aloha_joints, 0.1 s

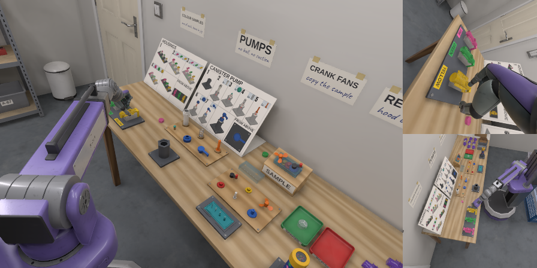R joints -34 88 48 -13 -46 -21, 613 340 85, 35 -28 -89, 61 79 -1, 22, tips 15 19 122, 16 76 123, 6 36 86, -8 31 79, -18 32 70. Torso joints 589. Base. Camera -45 -410 745, 69 35 -63, 52 -85 10
[-0.602, 1.540, 0.048, -0.228, -0.798, -0.374, 0.24, 0.015, 0.019, 0.122, 0.016, 0.076, 0.123, 0.006, 0.036, 0.086, -0.008, 0.031, 0.079, -0.018, 0.032, 0.070, 0.589, 0.000, 0.000, 0.000]

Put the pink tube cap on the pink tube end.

[-0.547, 1.542, 0.048, -0.155, -0.785, -0.297, 0.24, 0.015, 0.019, 0.122, 0.015, 0.076, 0.123, 0.006, 0.036, 0.086, -0.008, 0.031, 0.078, -0.018, 0.033, 0.071, 0.589, 0.000, 0.000, 0.000]
